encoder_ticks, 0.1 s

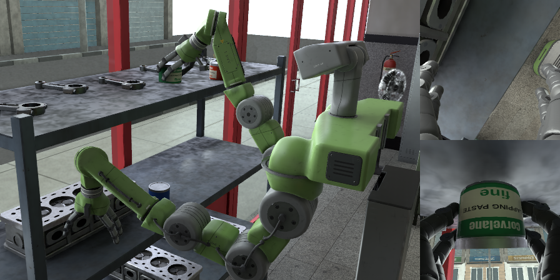R joints 2 75 55 26 124 142 36, 690 -223 1609, 72 -4 -69, 6 100 1, 72, tips 19 -44 147, 18 44 147, -18 42 146, -18 -42 146. L joints 7 28 63 29 137 141 148, 658 219 1197, 19 -17 -97, -90 -43 -11, 126, tips 18 74 147, 18 -74 147, -18 -74 147, -18 74 147. Torso joints 842. Camera -185 1065 1861, 46 -83 -31, -87 -49 3
2073,2903,2676,2340,3458,3663,2453,72,19,-44,147,18,44,147,-18,42,146,-18,-42,146,2126,2367,2768,2377,3602,3656,3729,126,18,74,147,18,-74,147,-18,-74,147,-18,74,147,842

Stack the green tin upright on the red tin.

2077,2910,2675,2336,3456,3664,2452,57,19,-31,146,18,23,145,-18,21,144,-18,-21,144,2126,2367,2768,2377,3602,3656,3730,126,18,74,147,18,-74,147,-18,-74,147,-18,74,147,842
